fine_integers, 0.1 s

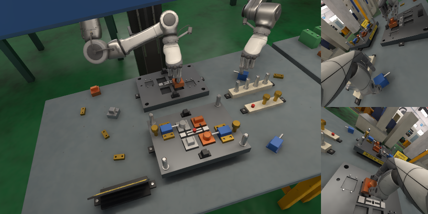R 434 25 85, 2 -1 -100, 97 -23 2, 11, tips 15 30 134, 17 67 135, 7 48 68, -11 46 60. L 458 340 60, 0 0 -100, -63 77 0, 30, tips 13 -18 134, 16 -83 136, 7 -47 80, -11 -44 71. Base. Camera 1077 -161 643, -67 9 -74, 26 96 -11
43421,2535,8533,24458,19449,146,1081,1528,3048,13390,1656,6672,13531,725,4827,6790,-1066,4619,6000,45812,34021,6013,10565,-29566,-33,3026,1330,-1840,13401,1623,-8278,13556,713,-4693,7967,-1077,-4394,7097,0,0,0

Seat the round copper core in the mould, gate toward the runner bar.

43312,2443,8199,24644,19421,196,0,2026,6448,12004,2249,3433,12012,721,4833,6790,-1064,4623,5992,45921,34122,5134,10896,-29427,-22,2311,1429,-2335,13401,1623,-7757,13556,714,-4724,7948,-1080,-4420,7026,7,-13,-2
